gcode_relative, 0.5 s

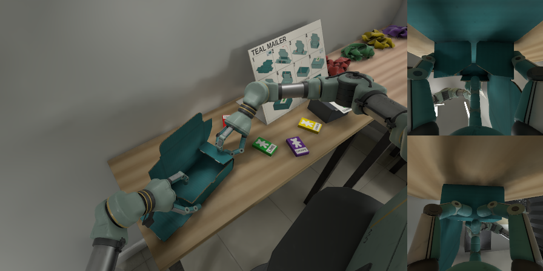R 520 -121 52, -2 81 -59, -90 24 36, 19, tips 0 -15 131, 12 6 130, -21 13 133. L 514 53 55, 5 -81 -58, 84 35 -42, 90, tips 0 74 145, 62 -41 147, -9 -5 140. Base. Camera 200 252 675, 49 -46 -74, -71 -70 -4

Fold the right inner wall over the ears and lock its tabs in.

T1 G91 G1 X0.0 Y0.0 Z0.0 A0.0 B0.0 C0.0 S2.4
T2 G91 G1 X0.1 Y0.4 Z-0.1 A0.0 B0.0 C0.0 S142.1
T2 M100 (thumb) 1.0 20.8 -1.9
T2 M100 (index) 24.9 -23.6 -3.6
T2 M100 (middle) -54.6 -31.7 3.2
